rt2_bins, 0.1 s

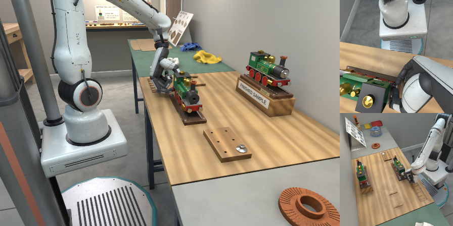R 449 12 892, 45 -63 -63, -69 20 -70, 2, tips 24 48 154, 26 82 157, 9 62 97, -14 58 86, -31 57 78. Base. Camera 39 -773 1260, 38 79 -48, 90 -43 1

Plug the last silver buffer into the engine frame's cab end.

0 128 128 128 128 128 128 255 128 128 128 128 128 128 128 128 128 128 128 128 128 128 128 128 128 128
